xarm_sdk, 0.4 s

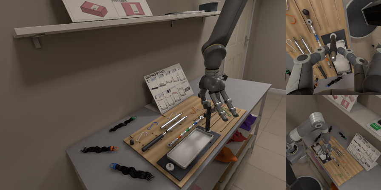R 388 -178 177, 0 0 -100, -78 62 0, 22, tips 0 -24 176, 30 122 159, 0 22 178, -30 122 159. Base. Camera 314 541 588, 49 -76 -42, -86 -49 -12
arm.set_servo_cartesian([387.9, -178.2, 177.4, 179.8, 0.1, -128.5])
arm.set_gripper_position(124)
arm.move_thumb(0.0, -23.8, 175.9)
arm.move_index(30.3, 122.0, 159.5)
arm.move_middle(0.0, 21.6, 178.1)
arm.move_ring(-30.3, 122.1, 159.4)
base.move(0.0, 0.0, 0.0)

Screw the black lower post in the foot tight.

arm.set_servo_cartesian([387.7, -178.1, 177.7, 179.8, 0.1, -128.7])
arm.set_gripper_position(10)
arm.move_thumb(0.0, -10.0, 172.1)
arm.move_index(30.3, 112.2, 168.0)
arm.move_middle(0.0, 1.7, 171.3)
arm.move_ring(-30.3, 111.5, 167.8)
